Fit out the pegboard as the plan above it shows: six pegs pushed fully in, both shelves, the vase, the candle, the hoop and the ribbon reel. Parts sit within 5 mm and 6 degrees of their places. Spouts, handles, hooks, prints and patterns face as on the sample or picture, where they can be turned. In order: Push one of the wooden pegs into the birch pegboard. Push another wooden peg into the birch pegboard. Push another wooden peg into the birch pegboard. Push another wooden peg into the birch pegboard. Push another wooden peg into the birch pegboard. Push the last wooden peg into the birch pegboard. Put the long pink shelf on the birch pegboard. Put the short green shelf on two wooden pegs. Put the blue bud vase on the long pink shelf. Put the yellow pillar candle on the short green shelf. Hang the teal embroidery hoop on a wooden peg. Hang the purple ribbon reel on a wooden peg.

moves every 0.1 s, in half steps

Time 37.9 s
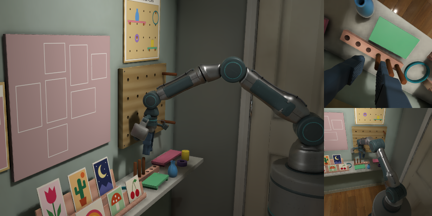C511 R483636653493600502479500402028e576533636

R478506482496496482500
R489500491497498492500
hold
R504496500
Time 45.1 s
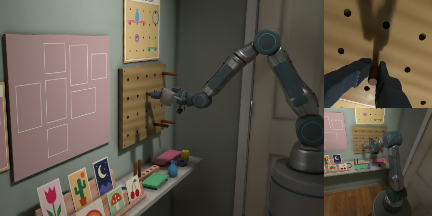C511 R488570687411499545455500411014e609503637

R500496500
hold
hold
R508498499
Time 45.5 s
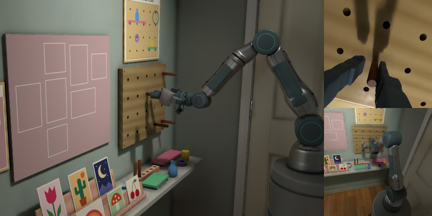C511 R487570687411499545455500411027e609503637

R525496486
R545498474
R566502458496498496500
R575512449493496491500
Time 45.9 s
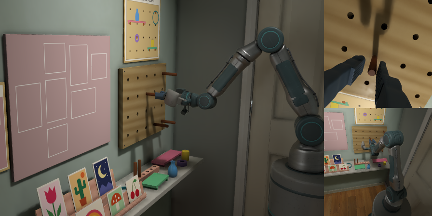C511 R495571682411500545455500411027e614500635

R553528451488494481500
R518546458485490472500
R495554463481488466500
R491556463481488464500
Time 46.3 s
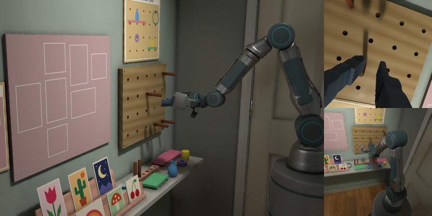C511 R501580673410520538461498408027e622497631

R491552463481490464500
R488554463481490464500
R483554466481490464500
R481554468483490464500
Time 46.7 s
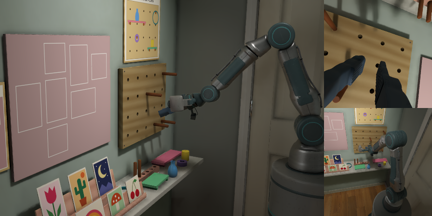C511 R498591666416546528466495406027e620497631

R479552470483490464500
R477552470486490462500
R477550472486490462500
R477548472487492465500
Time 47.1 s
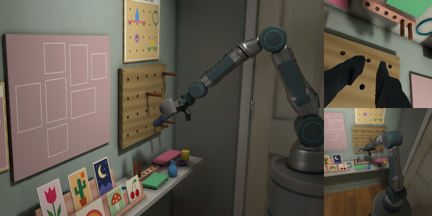C511 R492603660429569516471493405027e612501632

R479548472489492465500
R481546472491494465500
R481546472491494465500
R478546474491492465500
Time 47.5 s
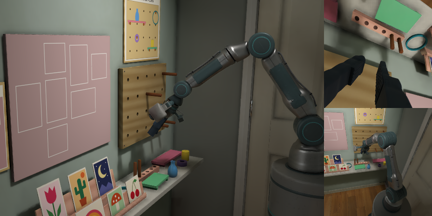C511 R487613654448585508474493404027e601508633

R478548474491492465500
R478548476493494465500
R478548474495494465500
R478550474495494465500
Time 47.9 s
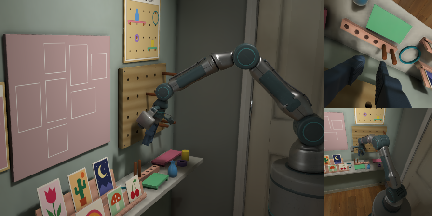C511 R482624649471596502477495403027e586520634

R476552474497494466500
R476550474499496466500
R480542476499496472500
R488530483500498480500
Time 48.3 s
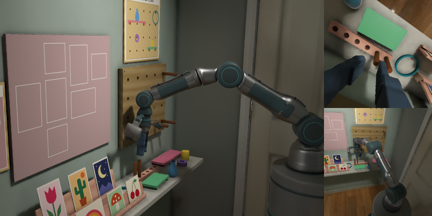C511 R477635644495600500479499402027e570540633

R495514491
R500502496500500498500
hold
hold
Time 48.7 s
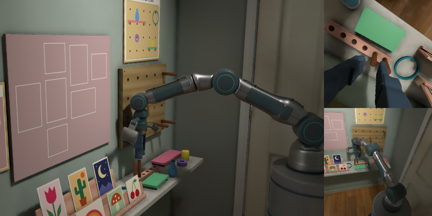C511 R476637643499600500480500402027e568545632

R502516500
R502534500
R502550500
R502550500
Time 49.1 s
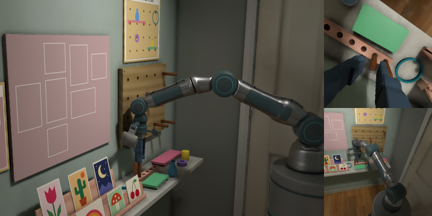C511 R475643643499600500480500402027e566548632

R504546502
R504532504
R504516504
R504504500
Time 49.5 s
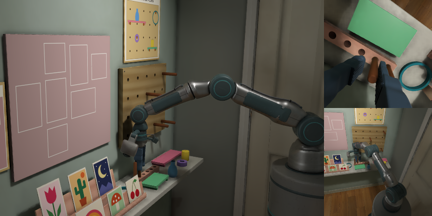C511 R476651643499600500480500402027e565551633

hold
R504496500500500500473
hold
hold
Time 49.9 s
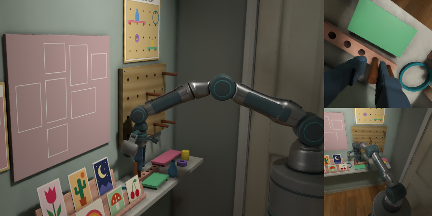C511 R476651643499600500480500402015e565551633

hold
R502492498
R502472500
R504450500
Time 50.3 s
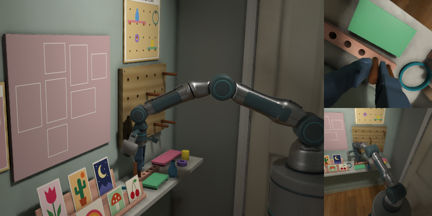C511 R476649643499600500480500402014e565550633

R506432503499500508500
R509430507498502518500
R511436511497504530500
R513448515499504536500
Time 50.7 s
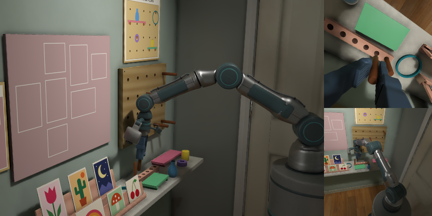C511 R477636644488599499479497402014e573536633

R515456515500506538500
R513456515502506540500
R513456515502508540500
R512456517504508539500
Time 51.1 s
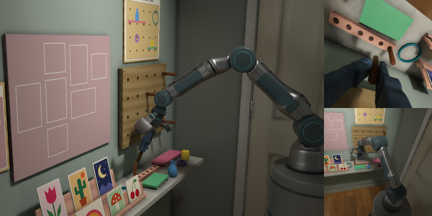C511 R479628648461592501476491403014e586520633

R512458517506508539500
R513458515508508539500
R513456515510510539500
R513456515511508537500
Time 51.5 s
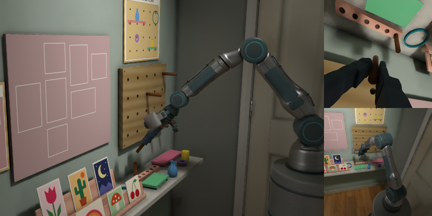C511 R481620651438578509473489404014e596511632

R513458515511508535500
R512460517513508535500
R514458517515510536500
R514458517515510534500
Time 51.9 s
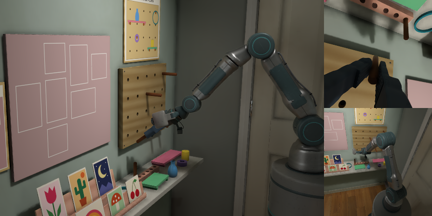C511 R483612654421559519470490405014e602507631

R514458517515510534500
R512460517517510532500
R515458515517510532500
R515458513517510532500
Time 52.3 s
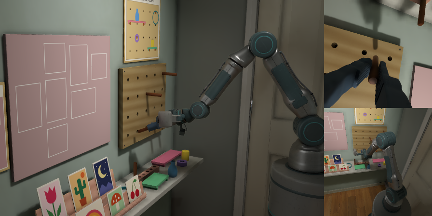C511 R486604658412537530465494406014e603506629

R517458514519510532500
R515460515519512532500
R515460515519512530500
R513464515519512528500
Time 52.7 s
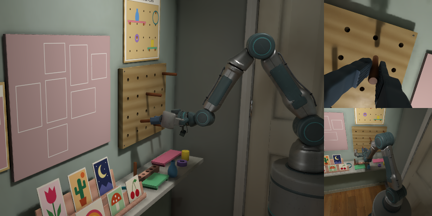C511 R489596660409513540459498409014e600508628

R500470516516508522500
R486482519511506515500
R487488515
hold
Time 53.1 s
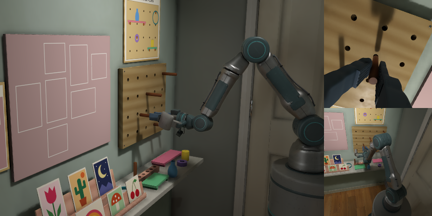C511 R487592664411500545455501411014e595511629

hold
hold
R494498503500500502500
R485496507
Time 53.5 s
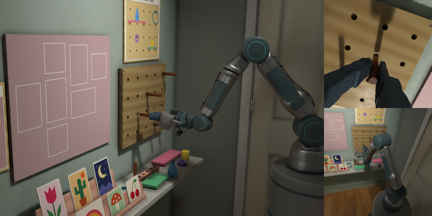C511 R487592664411499545455501411014e595512629

R481496510
R481498510
R479498512
R475498514
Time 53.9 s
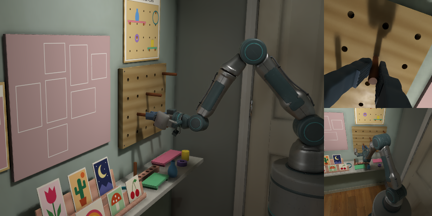C511 R483592666411499545455500411014e593513630

R470496517
R470496517
R479496512
hold
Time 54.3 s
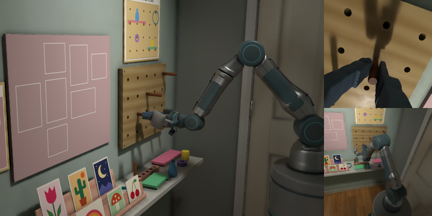C511 R479592668411499545455500411014e591515631

hold
R494496503
R500496502500498500513
R500496500
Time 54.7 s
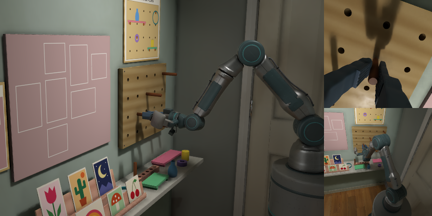C511 R479592668411499545455501411015e591515631

hold
R504496500
R510494497
R523494488
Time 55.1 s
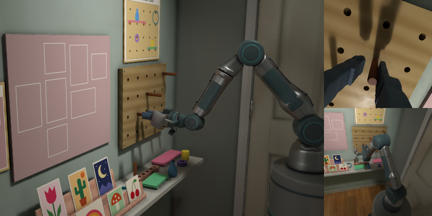C511 R479592668411499545455501411027e592515631

R541498474
R566502460498498498500
R577506453495496493500
R556516459488494483500
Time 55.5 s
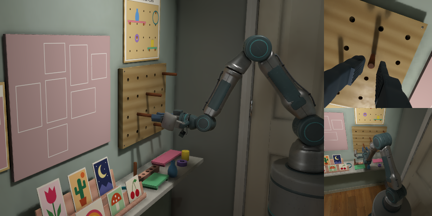C511 R492593659410503543457500410027e597510628

R523528468480490474500
R501534472477488470500
R497536472477488468500
R497534472479488468500
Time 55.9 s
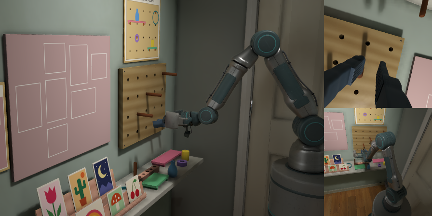C511 R492600653410528533464494407027e604505626

R495534473481488468500
R490534477481488466500
R486534477481488466500
R484534478481488464500
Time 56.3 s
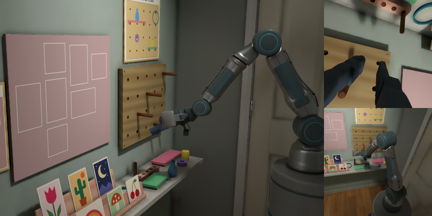C511 R489608648417552521469489405027e606504627

R482534480483490464500
R482534482485490464500
R482534478485490464500
R482534480488490463500
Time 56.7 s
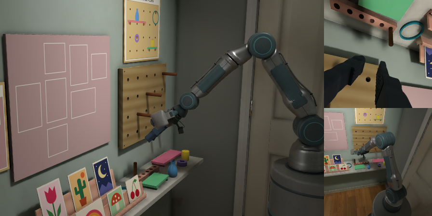C511 R484616644432573509473486405027e602507629

R482532480489490463500
R482532482491490463500
R482530480493490463500
R482532482493492463500
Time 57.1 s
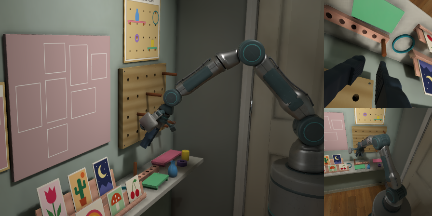C511 R480623641454589501476488404027e592514630

R482532482496492461500
R484532482498492462500
R482532482500492462500
R482534482501494464500
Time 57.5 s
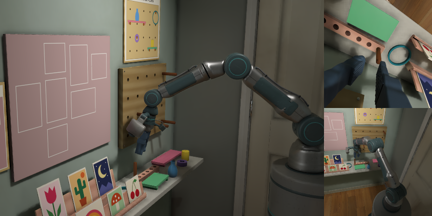C511 R475631637480598497478493403027e578528630

R482534482503494464500
R483528486505496470500
R489520489504498478500
R497508494
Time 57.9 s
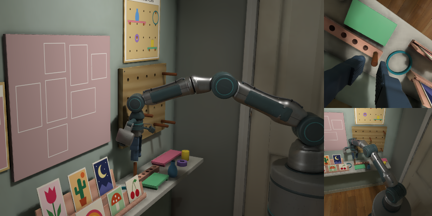C511 R471637634499600500480500402027e566548628

hold
R504496500500500500500
hold
hold
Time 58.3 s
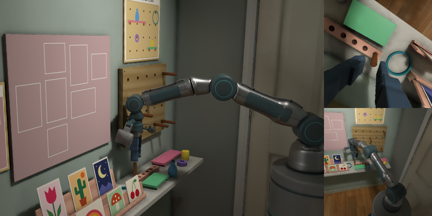C511 R471637634500600500480500402027e565550628

R502514500
R502532500
R502548500
R502550500
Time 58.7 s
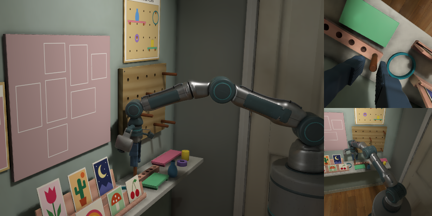C511 R471644634500600500480500402027e564553628

R504546502
R504534504
R504518504
hold
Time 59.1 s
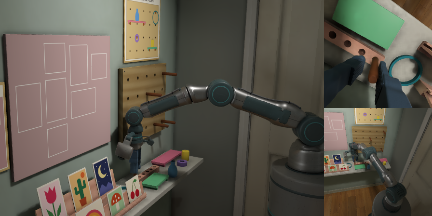C511 R471651635500600500480500402027e562556628

hold
R504496498500500500473
hold
hold
hold
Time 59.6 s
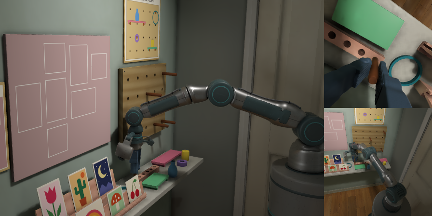C511 R471651635500600500480500402014e562556628

hold
hold
R504492500
R504474500
R504450500500500502500
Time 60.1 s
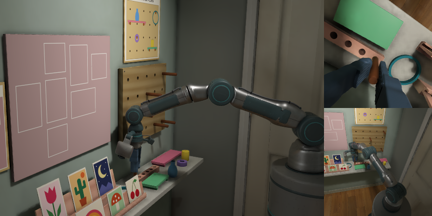C511 R471648635500600500480500402014e563556628

R504430502497500508500
R506422503495500514500
R508426503492500523500
R508434503493500533500
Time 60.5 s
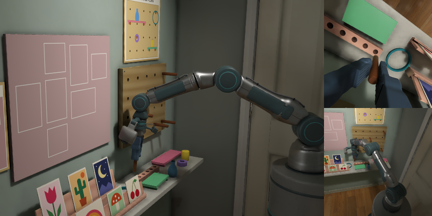C511 R472634635487599496480494402014e569542629

R508438503494502538500
R508438503496504540500
R508440505498504540500
R510440505500504538500
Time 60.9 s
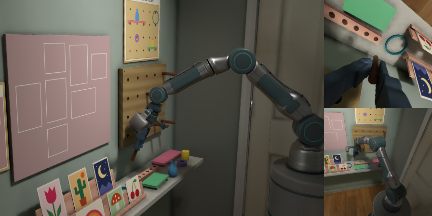C511 R473622636460592495481486403014e583523630

R510440505502506538500
R508442505504508539500
R507442507506508539500
R507442507507508537500
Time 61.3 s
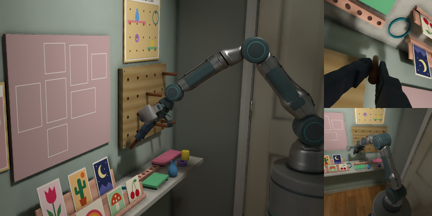C511 R474611637437578500480484403014e595511628

R509440509509510535500
R509440507511510537500
R510440505512510537500
R511440507515512536500
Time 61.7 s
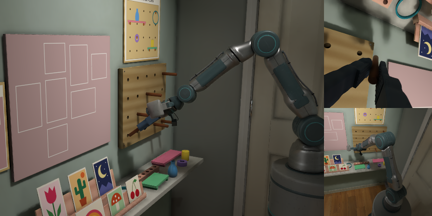C511 R476599639420559511477486404014e604505626

R511438511517514536500
R511440511519514536500
R511440509519514534500
R511440507519514534500
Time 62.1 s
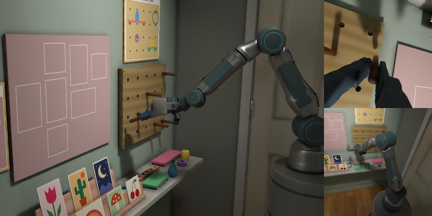C511 R478587641410536525470492405014e609502623

R513438509521514532500
R513440509521516532500
R513440509521518532500
R509446507519518530500
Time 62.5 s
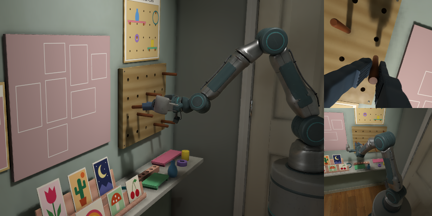C511 R480575642409511539461499408014e609502620

R497458512516514524500
R485470515511510515500
R487484513505506509500
hold
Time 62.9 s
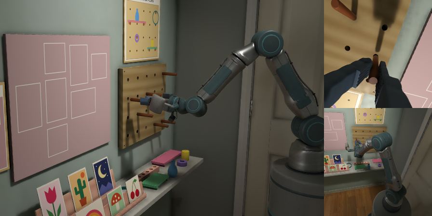C511 R478570645411499545455500411014e605505619

hold
hold
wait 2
R496496504
R489496507
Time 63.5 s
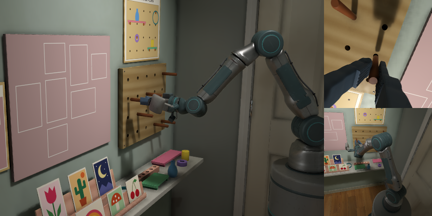C511 R477570645411499545455500411014e604505619

R485496509
R485496509
R485494509
R483496510
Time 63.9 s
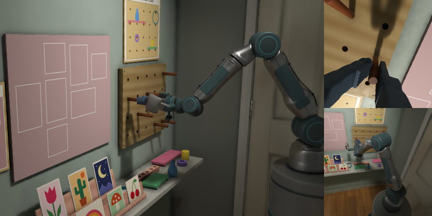C511 R474570646411499545455501411014e602506620

R481496512
R477496514500498500500
R472496515
R475496514
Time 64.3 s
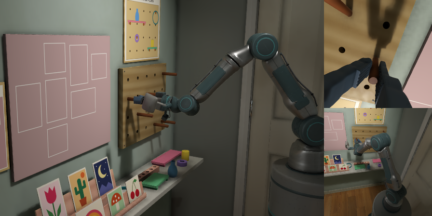C511 R470570649411500545455501411014e599508621

R483496508500500500500
hold
hold
R494496503
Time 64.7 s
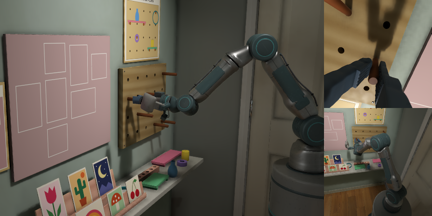C511 R469570649411500546454501411014e599509621

R500496502500498500513
hold
R500496502
R504496500
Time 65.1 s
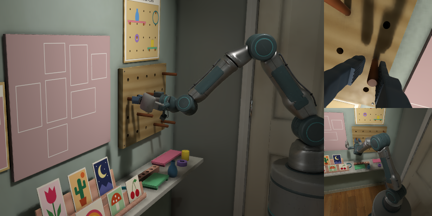C511 R468570649411500545455501411027e599508621

R510494497
R525496486
R542498476
R572500465500500498500
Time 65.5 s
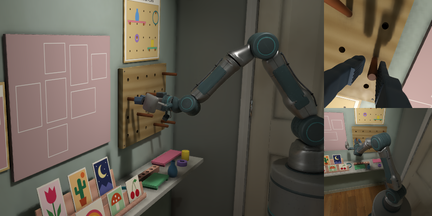C511 R472570646411500545455501411027e602506620

R592506467503500492500
R592520483506498480500
R580534506509496471500
R573544519512494463500
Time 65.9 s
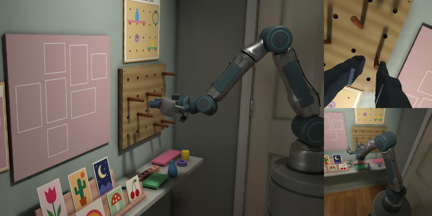C511 R490575643410509544457510410027e614500619

R572546521512492461500
R574546521512492463500
R574546523510492463500
R568548529510492463500
